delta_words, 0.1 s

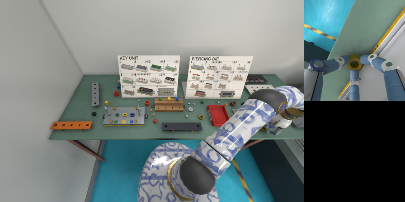R 694 662 302, 0 100 -1, 0 1 100, 23, tips 0 -20 146, 18 11 146, -15 9 146. Base. Camera 686, 0 79 61, 100 0 0

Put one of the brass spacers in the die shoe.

R left 1 up 28 close 15t500516493i481488489m517489490 B500500500
